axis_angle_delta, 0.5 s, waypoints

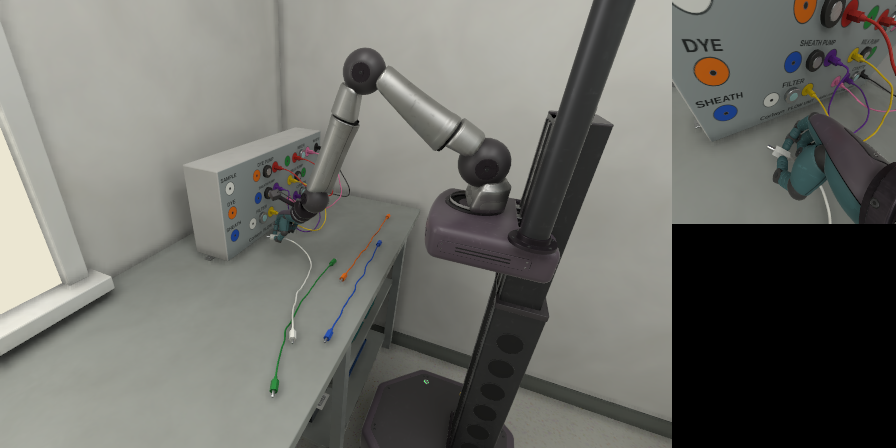R 622 51 904, 34 28 -90, 64 -77 0, 3, tips 18 33 107, 18 58 108, 6 46 62, -10 43 55, -22 42 50. Base. Camera 74 862 1455, 34 -82 -45, -92 -40 4

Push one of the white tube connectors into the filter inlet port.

position: -0.4 0.6 -6.3; rotation: -0.02 0.08 1.00 5.2; gripper: 0.0; thumb: 0.0 1.4 -0.7; index: 0.3 -1.6 -1.2; middle: 0.0 0.0 -0.1; ring: 0.0 0.1 -0.1; little: 0.0 0.0 0.0
base: 0.0 0.0 0.0
